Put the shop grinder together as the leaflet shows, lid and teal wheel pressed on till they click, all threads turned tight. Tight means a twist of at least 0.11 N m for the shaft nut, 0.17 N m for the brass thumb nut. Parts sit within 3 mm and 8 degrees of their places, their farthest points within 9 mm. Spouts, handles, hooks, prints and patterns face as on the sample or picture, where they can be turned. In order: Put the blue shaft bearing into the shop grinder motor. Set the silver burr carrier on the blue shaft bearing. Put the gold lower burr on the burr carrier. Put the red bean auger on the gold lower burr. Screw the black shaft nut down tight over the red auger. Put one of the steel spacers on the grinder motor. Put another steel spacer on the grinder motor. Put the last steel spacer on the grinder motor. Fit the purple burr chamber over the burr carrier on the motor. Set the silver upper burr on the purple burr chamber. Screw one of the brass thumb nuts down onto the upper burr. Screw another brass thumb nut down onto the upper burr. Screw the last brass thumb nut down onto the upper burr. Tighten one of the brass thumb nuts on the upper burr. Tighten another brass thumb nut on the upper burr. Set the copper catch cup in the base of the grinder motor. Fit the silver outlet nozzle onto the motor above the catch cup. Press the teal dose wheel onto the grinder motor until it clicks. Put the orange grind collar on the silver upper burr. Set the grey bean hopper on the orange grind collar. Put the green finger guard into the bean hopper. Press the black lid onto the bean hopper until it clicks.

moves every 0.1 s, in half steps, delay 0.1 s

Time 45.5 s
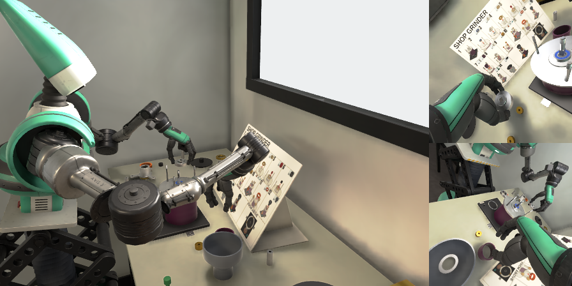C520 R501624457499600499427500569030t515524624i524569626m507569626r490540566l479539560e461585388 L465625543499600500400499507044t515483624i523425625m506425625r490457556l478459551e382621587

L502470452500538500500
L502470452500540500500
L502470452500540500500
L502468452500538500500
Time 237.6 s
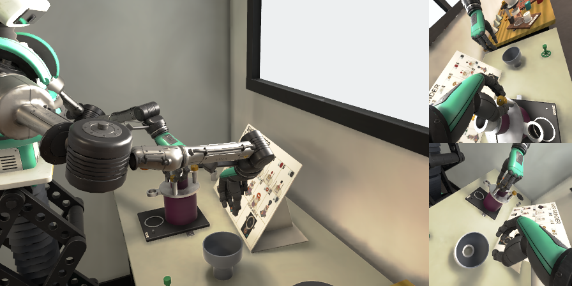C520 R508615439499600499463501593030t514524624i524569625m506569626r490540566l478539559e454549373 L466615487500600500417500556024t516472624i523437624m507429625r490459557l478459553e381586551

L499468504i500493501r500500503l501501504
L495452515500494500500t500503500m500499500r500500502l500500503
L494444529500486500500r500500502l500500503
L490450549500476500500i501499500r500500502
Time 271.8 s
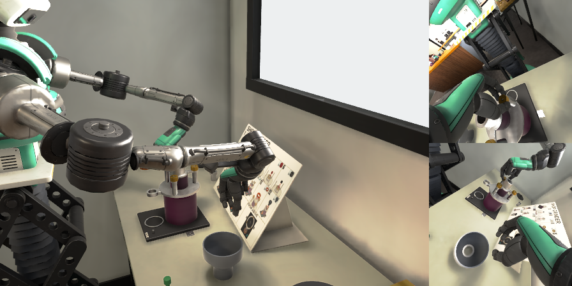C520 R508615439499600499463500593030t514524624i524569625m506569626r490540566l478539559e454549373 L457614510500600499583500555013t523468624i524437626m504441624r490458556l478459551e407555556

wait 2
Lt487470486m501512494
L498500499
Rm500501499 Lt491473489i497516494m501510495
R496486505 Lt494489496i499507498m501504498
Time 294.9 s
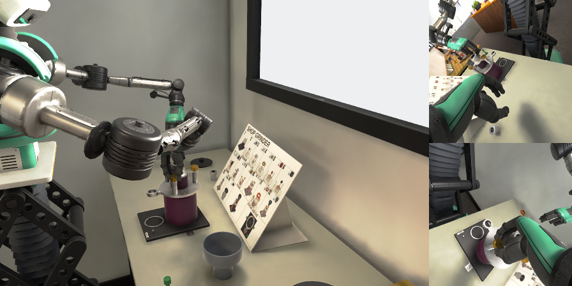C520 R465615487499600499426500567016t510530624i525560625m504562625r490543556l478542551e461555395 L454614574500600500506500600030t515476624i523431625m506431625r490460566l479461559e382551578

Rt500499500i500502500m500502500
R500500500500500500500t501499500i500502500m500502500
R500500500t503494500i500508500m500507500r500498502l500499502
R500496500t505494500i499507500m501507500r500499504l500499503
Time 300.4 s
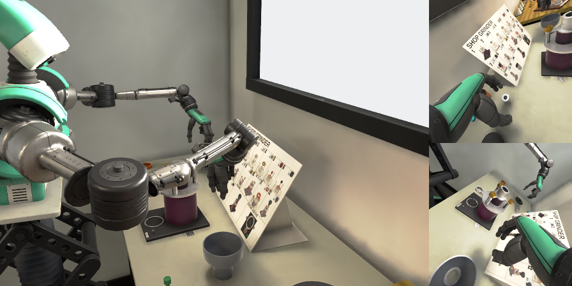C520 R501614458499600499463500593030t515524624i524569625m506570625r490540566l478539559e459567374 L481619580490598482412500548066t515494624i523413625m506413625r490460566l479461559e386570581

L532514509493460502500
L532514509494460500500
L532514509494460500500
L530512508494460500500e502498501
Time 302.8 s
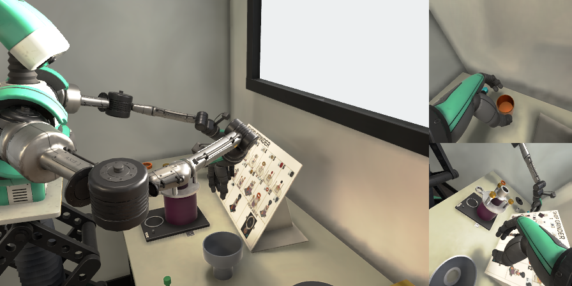C520 R501614458499600499463501593030t515524624i524569625m506570625r490540566l478539559e459567374 L521637589545587481462500408066t515494624i523413625m506413625r490460566l479461559e407576565

L504506501501492498500
hold
hold
hold
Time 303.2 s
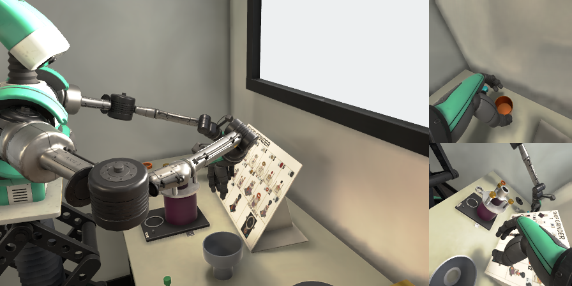C520 R501614458499600499463501593030t515524624i524569625m506570625r490540566l478539559e459567374 L522639590548586484468500405066t515494624i523413625m506413625r490460566l479461559e409577562

hold
L502514501
L500530503
L499544502
L500546500
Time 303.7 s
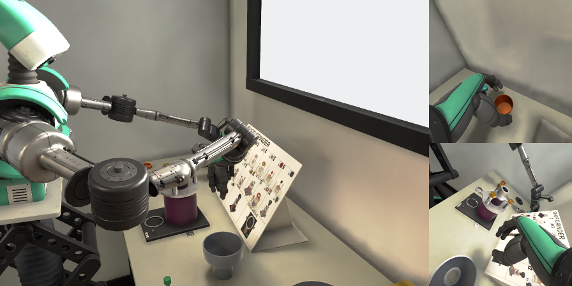C520 R501614458499600499463501593030t515524624i524569625m506570625r490540566l478539559e459567374 L522643590548587484468500405066t515494624i523413625m506413625r490460566l479461559e410578560

L498540499
L498528499
L500514500
L500504500
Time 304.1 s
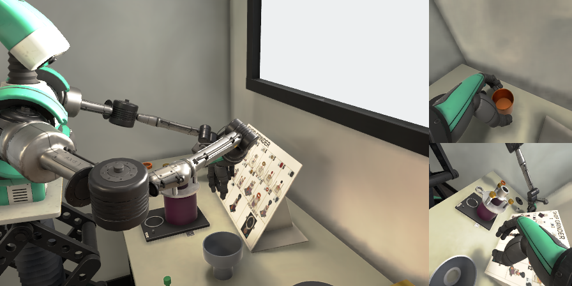C520 R501614458499600499463501593030t515524624i524569625m506570625r490540566l478539559e459567374 L522650590547587484468500405066t515494624i523413625m506413625r490460566l479461559e412581555

hold
Lt500497500i500504500m500503500
Lt500494500i500506500m500505500
hold
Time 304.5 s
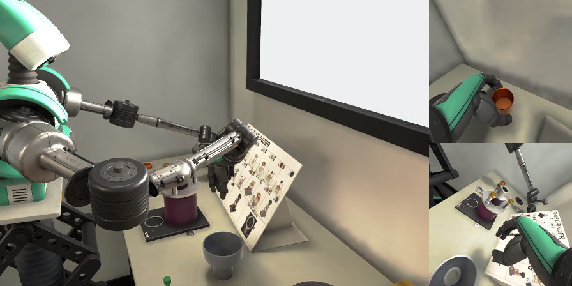C520 R501614458499600499463501593030t515524624i524569625m506570625r490540566l478539559e459567374 L522651590548587484468500405063t515493624i523415625m506414625r490460566l479461559e413582555

Lt500495500i500505500m500505500
Lt500496500i500505500m500505500
Lt500496500i500505500m500505500
Lt500496500i500501500m500505500
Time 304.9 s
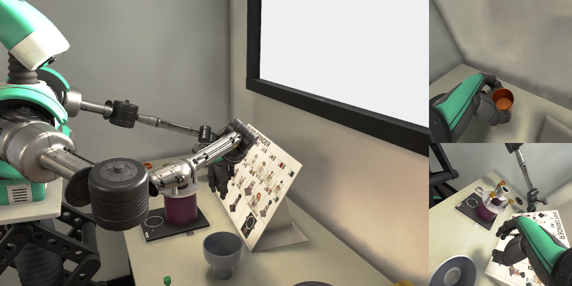C520 R501614458499600499463501593030t515524624i524569625m506570625r490540566l478539559e459567374 L522651590548587484468500405052t515487624i523421625m506420625r490460566l479461559e413582555

Lt500499500m500500501
Lt500492499i500504500m500503499r500500499l500500499
Lt501483497i500508499m500507498r500500497l500500497
Lt501478496i499511499m500510497
Lr500500497
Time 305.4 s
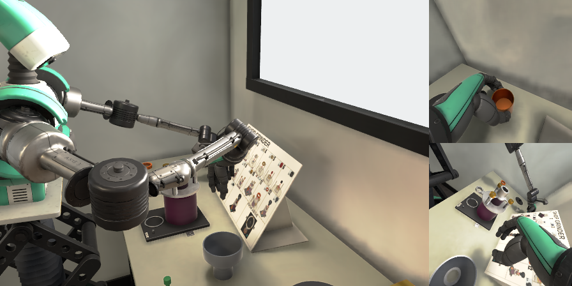C520 R501614458499600499463501593030t515524624i524569625m506570625r490540566l478539559e459567374 L522651590548587484468500405049t515485624i524422625m506421625r490460565l479461558e413582555

Lt502478496i499513498m500512497r500500497l501499498
Ll501499498
Lr500500497l501499498
Li499512498r500500497l500500498
hold
Lr500499497l500500498e500512494
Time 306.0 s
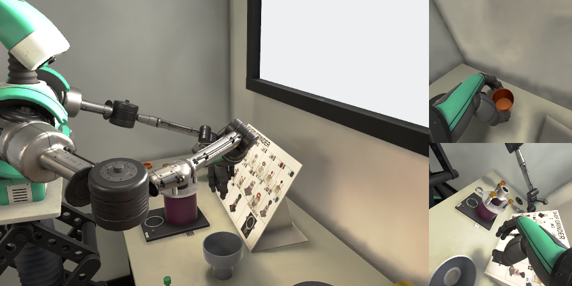C520 R501614458499600499463501593030t515524624i524569625m506570625r490540566l478539559e459567374 L522651590548587484468500405048t515485624i524422625m507422625r490460559l479460554e413582555

Le497518492
L500500500e495520490
Lr499499499l500499499e498518490
Le498518490
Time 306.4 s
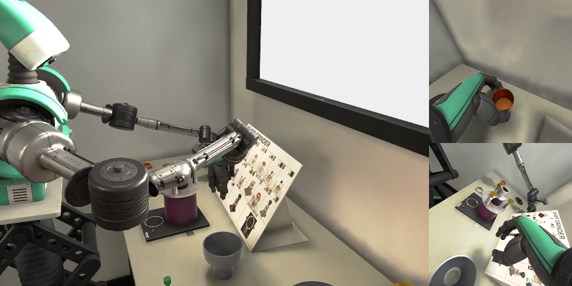C520 R501614458499600499463501593030t515524624i524569625m506570625r490540566l478539559e459567374 L522651590547587484468500405048t515485624i524423625m507422625r490459557l479460552e412584553

L500498500e498516487
Lt503478496r500498499e499516486
Le499516486
Le500514484
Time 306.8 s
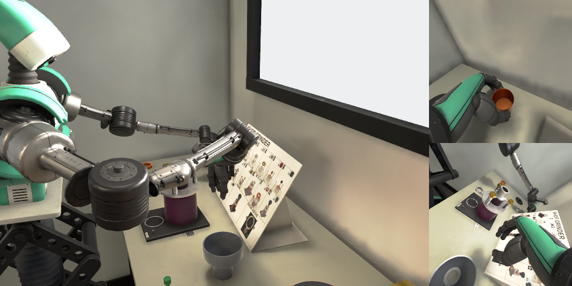C520 R501614458499600499463501593030t515524624i524569625m506570625r490540566l478539559e459567374 L522651590547587484468500405048t515485624i524423625m507422625r490458556l478459551e412588551

L500498500e500512484
Le502512483
L500498500e503512481
Le503508484
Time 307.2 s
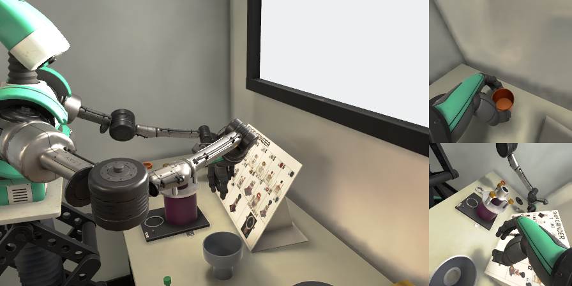C520 R501614458499600499463501593030t515524624i524569625m506570625r490540566l478539559e459567374 L522651590547587484468500405048t516485624i524423625m507422625r490457556l478459551e412590548

hold
hold
hold
L496480499498500499500
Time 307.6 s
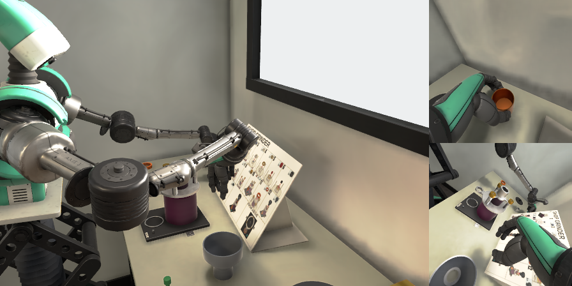C520 R501614458499600499463501593030t515524624i524569625m506570625r490540566l478539559e459567374 L522651590547587484468500405048t516485624i524423625m507422625r490457556l478459551e413592546

L487460494
L466450484
L446450474
L425454465
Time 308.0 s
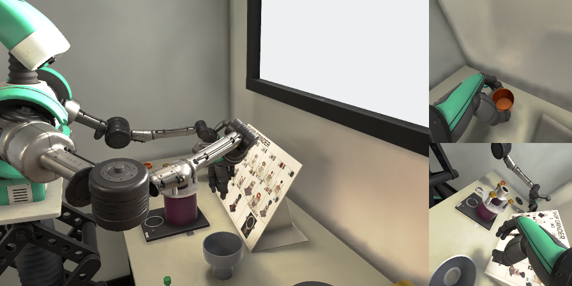C520 R501614458499600499463500593030t515524624i524569625m506570625r490540566l478539559e459567374 L518643588548586484468500405048t516485624i524423625m507422625r490457556l478459551e406598548

L409458456
L398474450
L395488447
L395502447499500502500
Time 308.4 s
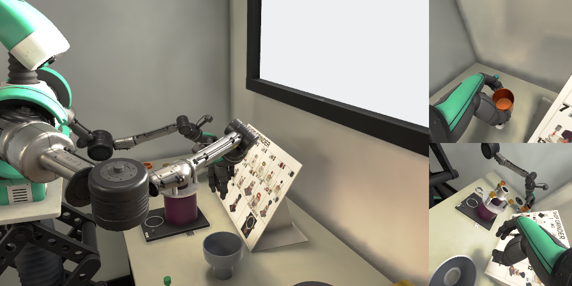C520 R501614458499600499463500593030t515524624i524569625m506570625r490540566l478539559e459567374 L499636579548586484469500405048t516485624i524423625m507422625r490457556l478459551e388611550

L398510450
L415524458
L435536468
L457538479
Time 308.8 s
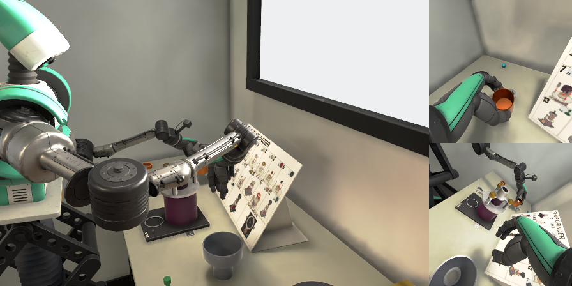C520 R501614458499600499463500593030t515524624i524569625m506570625r490540566l478539559e459567374 L481639570548586485469500405048t516485624i524423625m507422625r490457556l478459551e368619548

L475532486
L488518492e483500501
hold
L499500502
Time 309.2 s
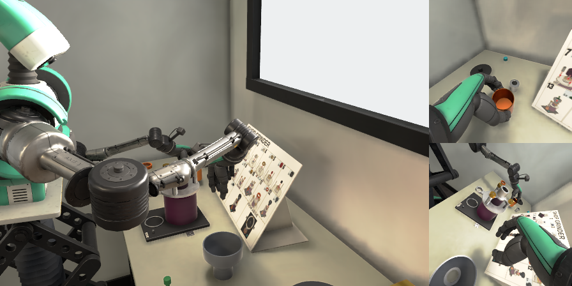C520 R501614458499600499463500593030t515524624i524569625m506570625r490540566l478539559e459567374 L476644567548587484469500405048t516485624i524423625m507422625r490457556l478459551e361620546

L500500500
L500500500
L500500500
R500500500e499492502 Le498492499
R500502500e497484503 L500500500e497482495
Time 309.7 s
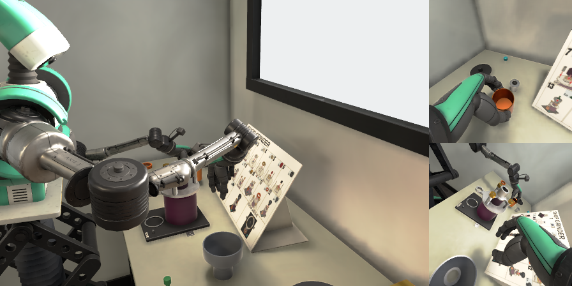C520 R501614458499600499463501593030t515524624i524569625m506570625r490540566l478539559e459567374 L476645567547587484469500405048t516485624i524423625m507422625r490457556l478459551e361620547

Re495478503 Le495474493
Re495478503 Le495468490
Re495474506 L498502499e495464490
Re495470506 L498502499e495460490
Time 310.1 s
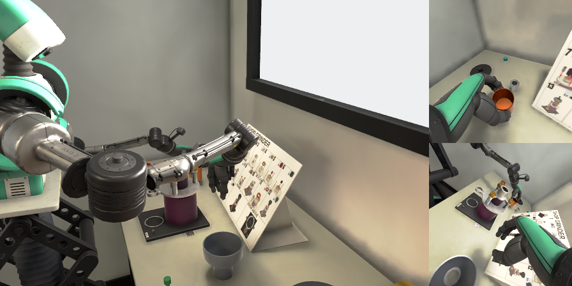C520 R501614458499600499463500593030t515524624i524569625m506570625r490540566l478539559e459564375 L476645567547587484469500405048t516485624i524423625m507422625r490457556l478459551e360616546

Re493470508 Le496458489
Re493470508 Le499458489
R500500500e495470509 Le499458489
Re495472509 Le501460490
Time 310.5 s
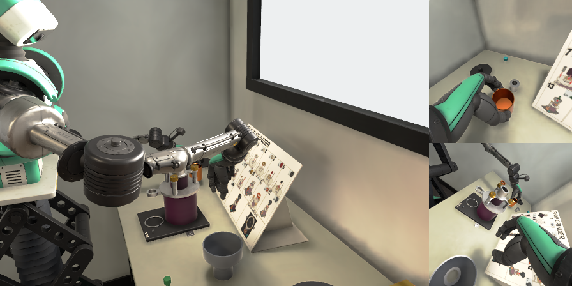C520 R501614457499600499463500593030t515524624i524569625m506570625r490540566l478539559e457557376 L476645567547587484468500405048t516485624i524423625m507422625r490457556l478459551e359607544

R500498500e496474507 L500498500e501464490
Re496478507 Le501468493
Re498482506 Le502476494
R500498500
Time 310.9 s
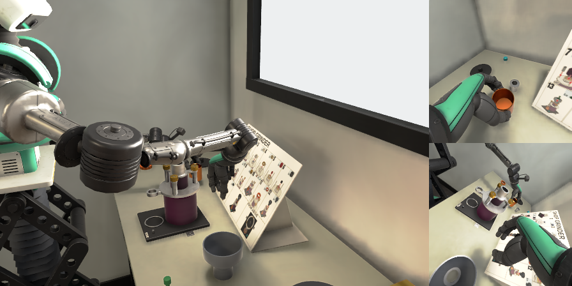C520 R501614458499600499463501593030t515524624i524569625m506570625r490540566l478539559e457552378 L476645567547587484468500405048t516485624i524423625m507422625r490457556l478459551e360600542

Re499494502 L498498499e500490497
hold
hold
L500500500
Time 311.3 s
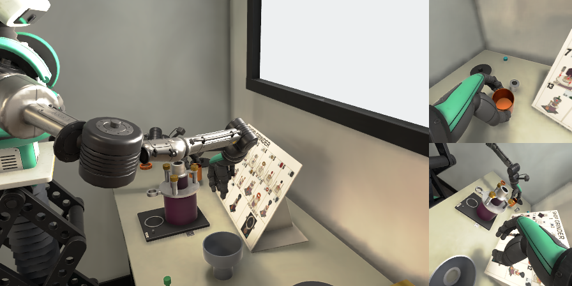C520 R501614458499600499463501593030t515524624i524569625m506570625r490540566l478539559e456550378 L476645567547587484468500405048t516485624i524423625m507422625r490457556l478459551e360597541

hold
hold
R500498500 Le498496514
Le497484537
Le498474554
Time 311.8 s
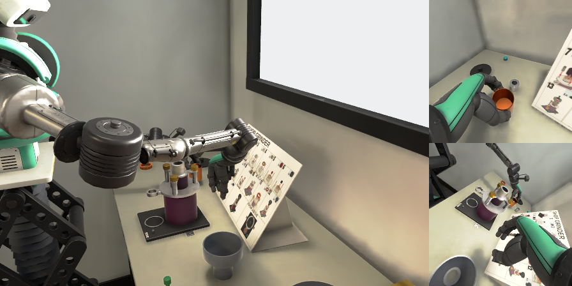C520 R501614458499600499463501593030t515524624i524569625m506570625r490540566l478539559e456550378 L476645567547587484469500405048t516485624i524423625m507422625r490457556l478459551e360597542

Le502468559
L497500500e504466556
L497498500e504466551
L491482498e497474537
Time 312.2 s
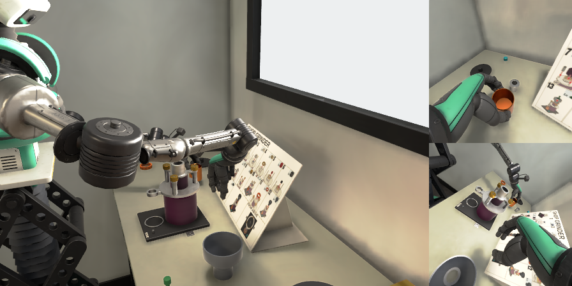C520 R501614458499600499463501593030t515524624i524569625m506570625r490540566l478539559e456550378 L476645567548587484469500405048t516485624i524423625m507422625r490457556l478459551e360591553

L484470494e485486524
L463470484500498500500e464494514
L441482473e447496510
L419492459500496500500e429494505
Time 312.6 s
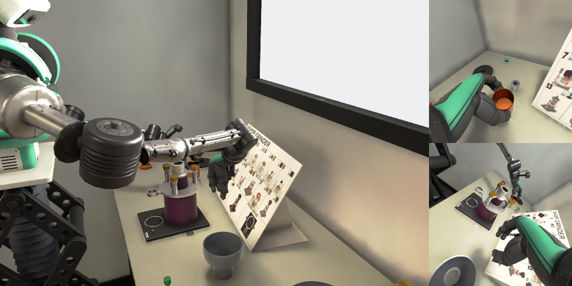C520 R501614458499600499463501593030t515524624i524569625m506570625r490540566l478539559e456551378 L472640566548587485469500405048t516485624i524423625m507422625r490457556l478459551e357588559

L404498449500496500500e422494502
L399502437500494500500e420494495
L402504429500494500500e428494488
L410504420500494500500e438498481
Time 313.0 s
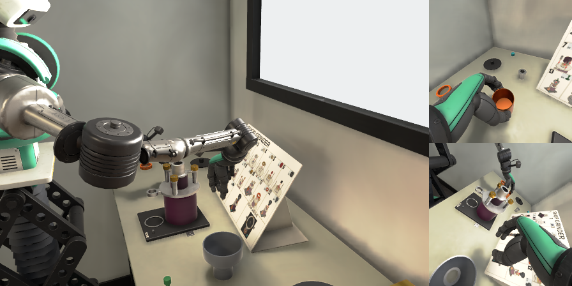C520 R501614458499600499463501593030t515524624i524569625m506570625r490540566l478539559e456551378 L454640556548587487472501404048t516485624i524423625m507422625r490457556l478459551e342586559

L417504413499494502500e447504473
L426504405499494502500e458512464
L436502400500494500500e467518453
L447504393500494500500e477526441
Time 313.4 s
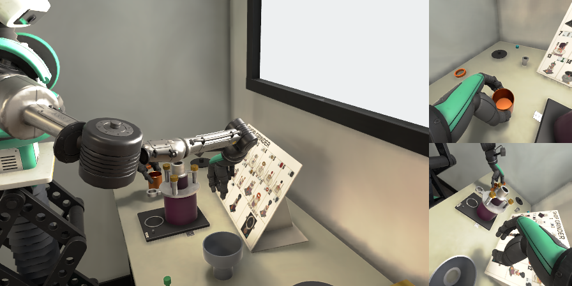C520 R501614458499600499463501593030t515524624i524569625m506570625r490540566l478539559e456550378 L437640539549587489477500403048t516485624i524423625m507422625r490457556l478459551e330587554

L457504387500494500500e488532431
L470504385500492500500e500536423
L480504382500494500500e509536418
L490502383500494500500e518536415
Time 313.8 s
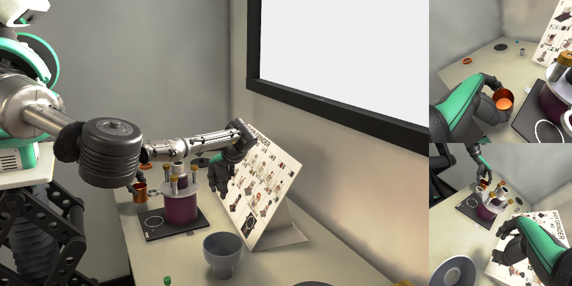C520 R501614458499600499463501593030t515524624i524569625m506570625r490540566l478539559e456550378 L428642517549587491481501402048t516485624i524423625m507422625r490457556l478459551e327593541

L497502387e526532417
L505504402499496502500e542526441
L507506421e553518469
L506510447500498500500e546512487
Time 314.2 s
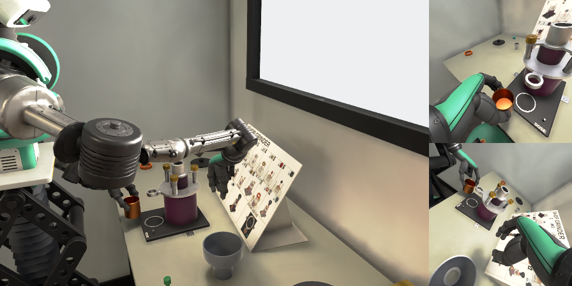C520 R501614457499600499463501593030t515524624i524569625m506570625r490540566l478539559e456551378 L427642494549587493485501401048t516485624i524423625m507422625r490457556l478459551e333599525

L505512467e531508492
L503508484e515504495
L500502494e504500498
hold
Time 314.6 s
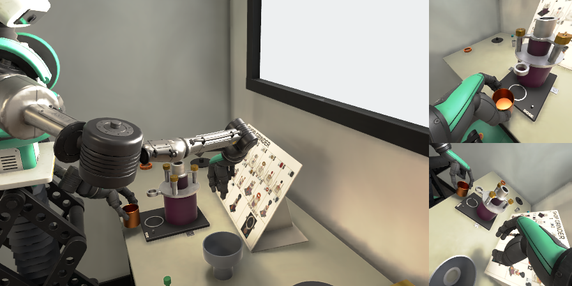C520 R501614458499600499463501593030t515524624i524569625m506570625r490540566l478539559e456550378 L428644486550587494486501401048t516485624i524423625m507422625r490457556l478459551e340601522

hold
hold
L513502506
L528504513
L546504521
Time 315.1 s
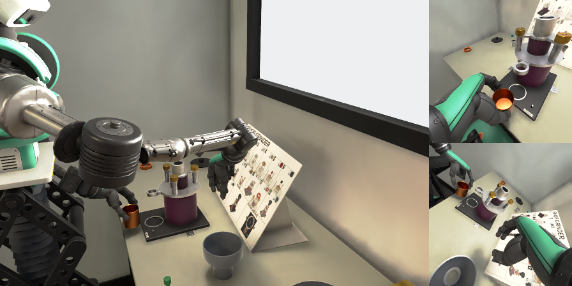C520 R501614458499600499463501593030t515524624i524569625m506570625r490540566l478539559e456550378 L429645486549587494486501401048t516485624i524423625m507422625r490457556l478459551e340601522

L554502523
L557502523e537504503
L548500520e536504504
L537500516
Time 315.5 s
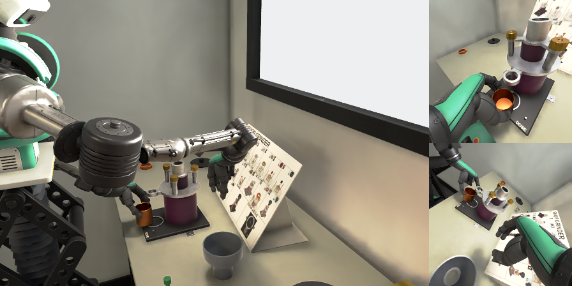C520 R501614458499600499463501593030t515524624i524569625m506570625r490540566l478539559e456550378 L439646490549587494486501401048t516485624i524423625m507422625r490457556l478459551e346602522

L525498511
L513500506
L504500501
hold
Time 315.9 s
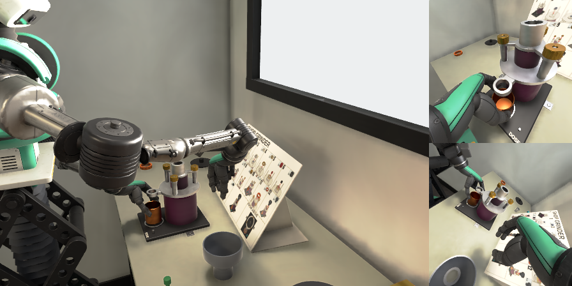C520 R501614458499600499463501593030t515524624i524569625m506570625r490540566l478539559e456550378 L445646493549587494486501401048t516485624i524423625m507422625r490457556l478459551e350602523

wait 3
L500502500
L500504500
L500508500
L499510502
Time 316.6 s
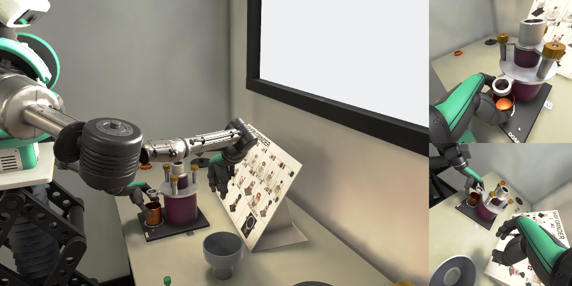C520 R501614458499600499463501593030t515524624i524569625m506570625r490540566l478539559e456550378 L445646493549587494486501401048t516485624i524423625m507422625r490457556l478459551e350602523

L497512500
L498510499
hold
L500498500
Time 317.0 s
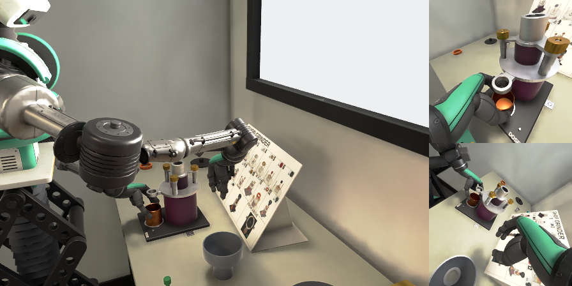C520 R501614458499600499463501593030t515524624i524569625m506570625r490540566l478539559e456550378 L445648493550587494486501401048t516485624i524423625m507422625r490457556l478459551e350602522

hold
hold
hold
hold
